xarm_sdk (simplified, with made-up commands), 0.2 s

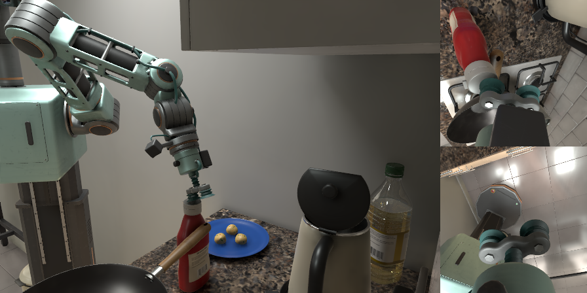R 459 -6 530, 0 5 -100, 69 -73 -3, 40. L 462 514 220, 40 27 -88, 72 51 48, 40. Camera 1068 471 495, -96 13 -26, 14 99 -1
right.set_servo_cartesian([458.8, -5.8, 530.0, -178.2, -1.9, 43.4])
right.set_gripper_position(850)
left.set_servo_cartesian([461.7, 514.5, 220.3, 151.5, 0.5, 124.8])
left.set_gripper_position(850)

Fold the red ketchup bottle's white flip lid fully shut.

right.set_servo_cartesian([458.7, -5.6, 530.1, -178.2, -1.9, 43.4])
left.set_servo_cartesian([466.6, 518.3, 211.1, 151.6, 0.6, 124.8])
